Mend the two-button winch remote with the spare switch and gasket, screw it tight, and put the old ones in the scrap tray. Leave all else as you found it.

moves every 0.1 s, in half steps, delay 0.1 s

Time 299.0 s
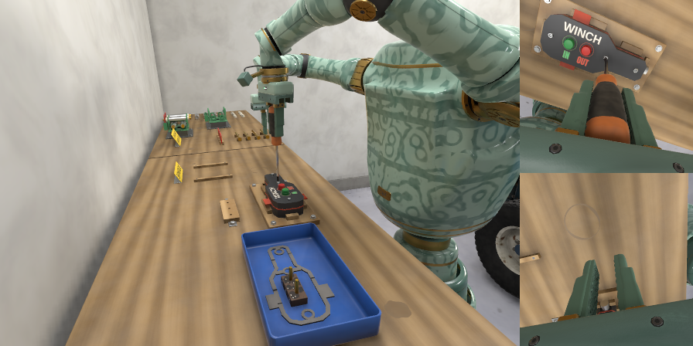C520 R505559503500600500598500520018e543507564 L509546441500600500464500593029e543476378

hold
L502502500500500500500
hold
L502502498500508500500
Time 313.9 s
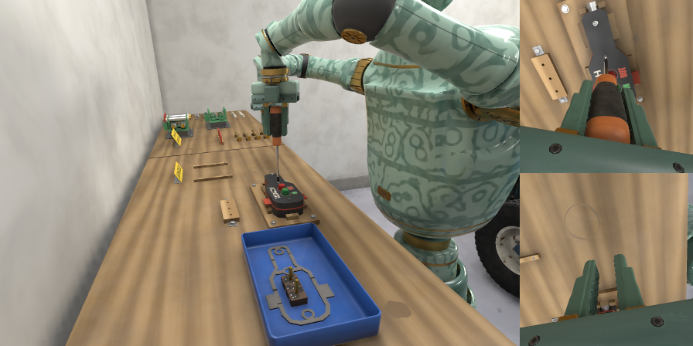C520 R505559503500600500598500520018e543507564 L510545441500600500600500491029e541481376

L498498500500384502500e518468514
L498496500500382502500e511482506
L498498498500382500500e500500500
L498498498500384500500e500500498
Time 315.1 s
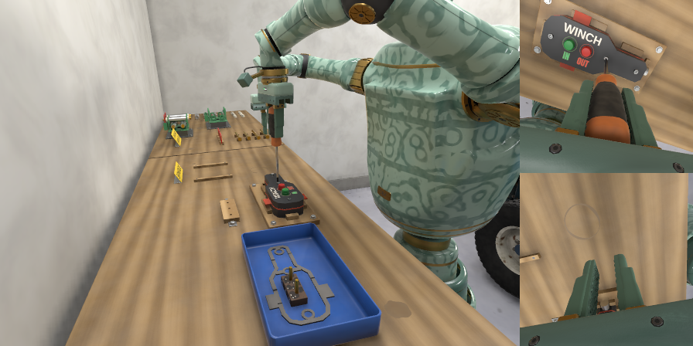C520 R505559503500600500598500520018e543507564 L509546441500600500464500593029e543477378

hold
hold
hold
L502504500500528500500
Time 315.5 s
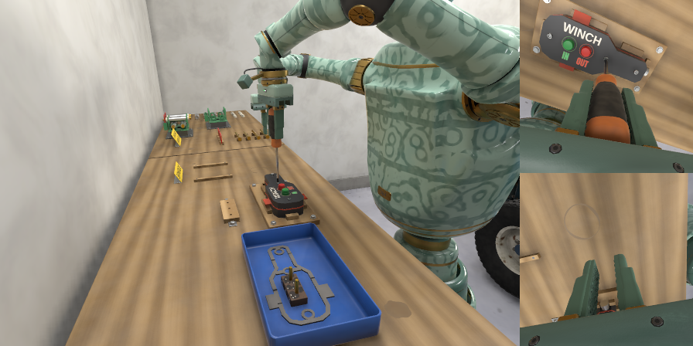C520 R506559503500600500598500520018e543507564 L509546441500600500464500593029e543477378

L502504500500554500500
L502504500500566500500
L500506500500566500500
L502506500500566500500
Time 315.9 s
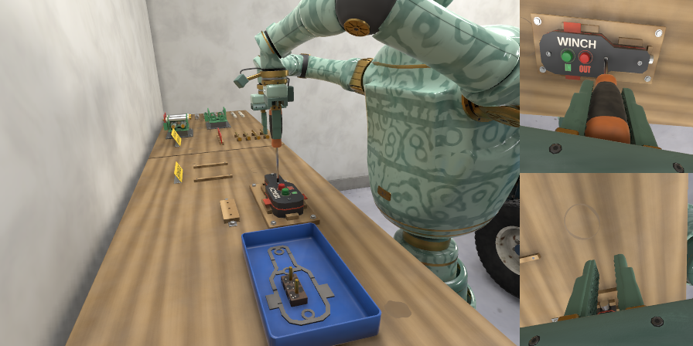C520 R505559503500600500598500520018e543507564 L509546441500600500505500600029e540482376

L502506500500566500500
L502506500500568500500
L500506500500568498500
L500506500500568498500
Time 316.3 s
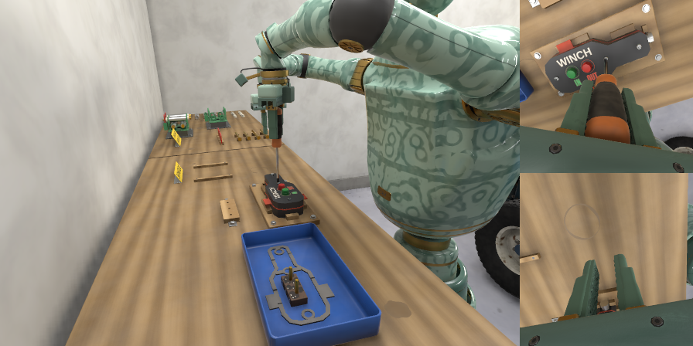C520 R505559503500600500598500520018e543507564 L510546441500600500551500586029e538488374

L502506498500566500500
L502506498500566500500
L502506498500568500500
L502506500500568498500
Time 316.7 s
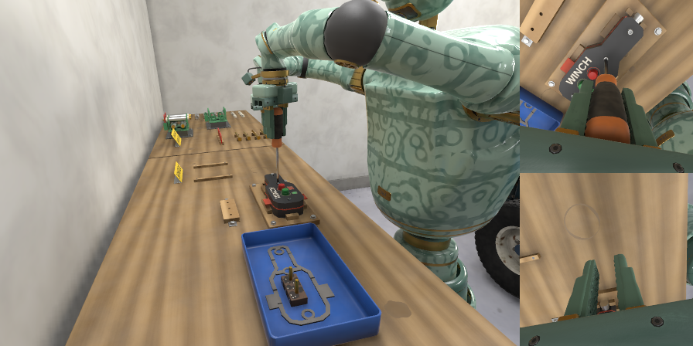C520 R506559503500600500598500520018e543507564 L510546441499600500585500553029e536493373

L502508498500568500500
L502508498500568500500
L502508498498566500500
L502508500498566498500
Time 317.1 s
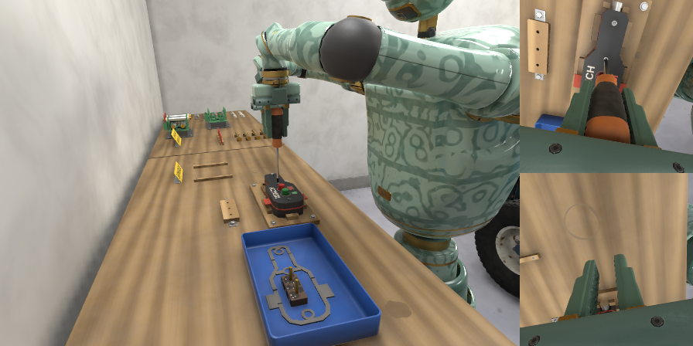C520 R506559503500600500598500520018e543507564 L510546441499600500600501508029e534499373

L502508498498568498500
L502508498500568498500e491542502
L502508498500568498500
L502508498500568498500
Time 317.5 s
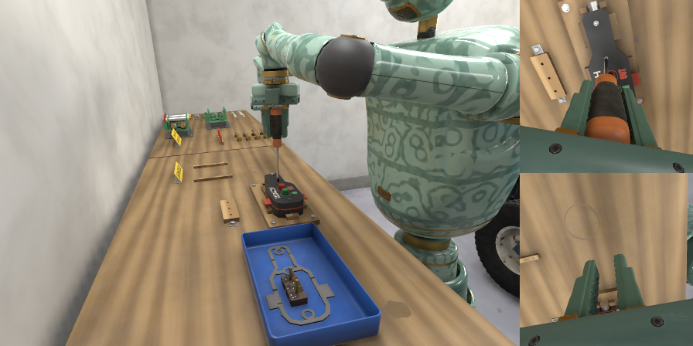C520 R505559503500600500598500520018e543507564 L510546441500600500592500460029e533505374

L504508499500564500500
L500498500500494500500
hold
hold
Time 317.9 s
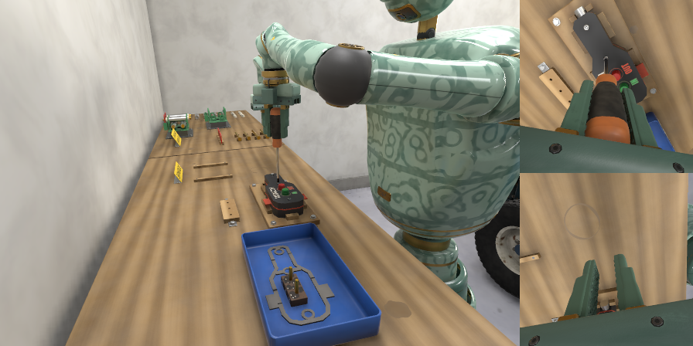C520 R505559503500600500598500520018e543507564 L510546441500600500588500452029e533505374

hold
hold
L504504499500508500500
L504506499500512500500
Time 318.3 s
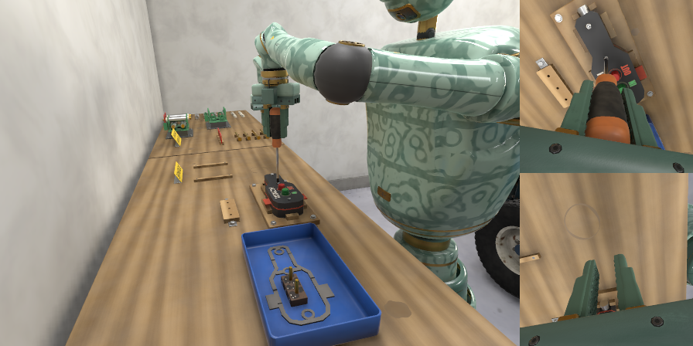C520 R505559503500600500598500520018e543507564 L510546441499600500587500451029e533506373

L504508499500514500500
L502508498500514498500
L502508498498516498500
L502508498498516498500
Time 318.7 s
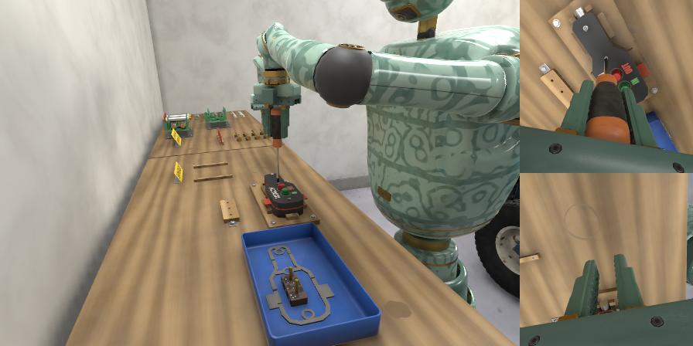C520 R505559503500600500598500520018e543507564 L510546441499600500581501442029e533507373

L502508498498514498500
L502508498500514498500
L502508498498516498500
L502508498498516498500e497518505
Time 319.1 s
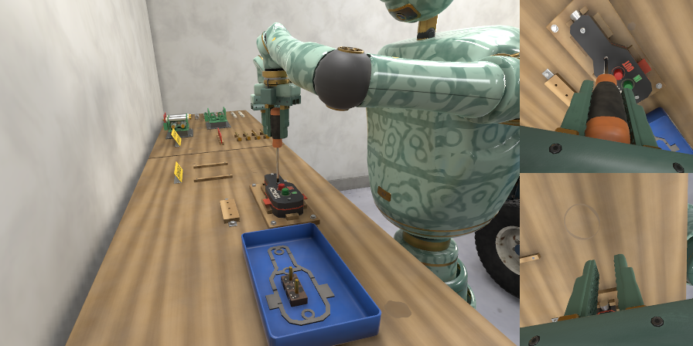C520 R506559503500600500598500520018e543507564 L510546441499600500575501434029e533508373

L502508498498512498500
L502508498498508498500
L502508498500508498500
L502508498498508498500
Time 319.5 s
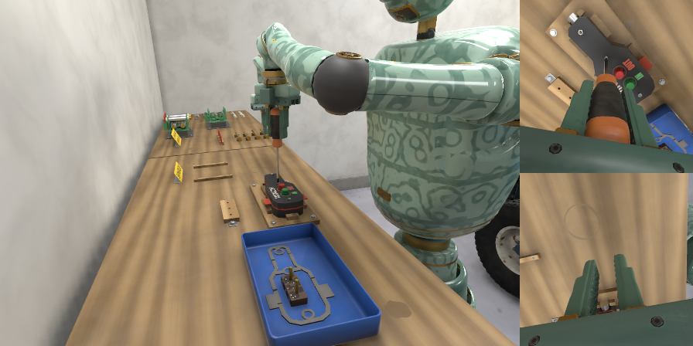C520 R506559503500600500598500520018e543507564 L510546441499600500571501430029e532510374

L502508500498506498500
L502508500498506498500
L502508498498506498500
L502508498500508498500
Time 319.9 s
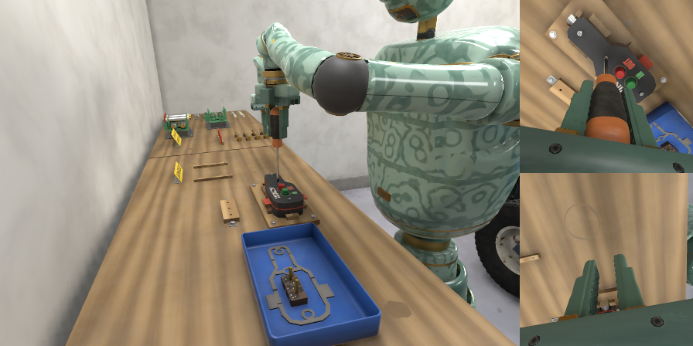C520 R506559503500600500598500520018e543507564 L510546441499600500569501428029e532510374

hold
L502508498498506498500
L502508500498506498500
L502508500498508498500
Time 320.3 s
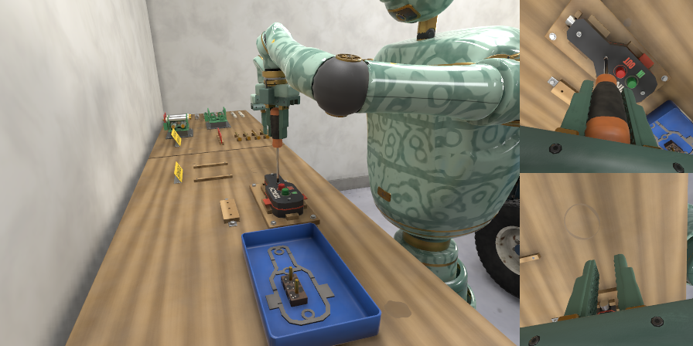C520 R506559503500600500598500520018e543507564 L510546441499600500566501425029e532510374

L502508498498508498500
L502508498500508498500
hold
L502508498498506498500
